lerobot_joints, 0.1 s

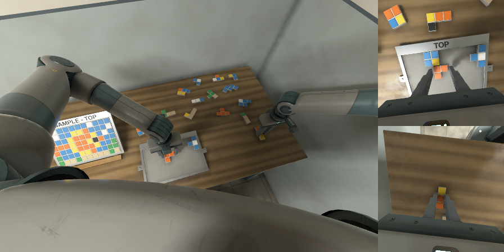R joints 80 45 -124 100 73 -51 -138, 527 -309 27, -1 0 -100, -36 93 1, 23. L joints 67 33 -119 129 -133 74 -48, 344 139 44, 0 0 -100, 42 -91 0, 55. Torso joints 864. Base. Head 9 62. Camera 120 9 770, 47 7 -88, 15 -99 0
{"right_j1.pos": 79.9, "right_j2.pos": 45.3, "right_j3.pos": -124.3, "right_j4.pos": 100.3, "right_j5.pos": 72.5, "right_j6.pos": -51.2, "right_j7.pos": -137.8, "right_grip.pos": 18, "left_j1.pos": 67.3, "left_j2.pos": 33.1, "left_j3.pos": -118.7, "left_j4.pos": 128.9, "left_j5.pos": -132.8, "left_j6.pos": 73.5, "left_j7.pos": -47.5, "left_grip.pos": 43, "t1.pos": 864.4, "forward.pos": 0.0, "left.pos": 0.0, "turn_left.pos": 0.0, "pan.pos": 8.5, "tilt.pos": 61.7}

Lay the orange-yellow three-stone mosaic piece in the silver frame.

{"right_j1.pos": 80.1, "right_j2.pos": 45.4, "right_j3.pos": -124.3, "right_j4.pos": 100.4, "right_j5.pos": 72.8, "right_j6.pos": -51.4, "right_j7.pos": -138.0, "right_grip.pos": 0, "left_j1.pos": 69.2, "left_j2.pos": 33.3, "left_j3.pos": -114.3, "left_j4.pos": 128.0, "left_j5.pos": -127.4, "left_j6.pos": 75.0, "left_j7.pos": -42.3, "left_grip.pos": 29, "t1.pos": 864.4, "forward.pos": -0.3, "left.pos": 0.1, "turn_left.pos": 0.0, "pan.pos": 8.5, "tilt.pos": 61.7}
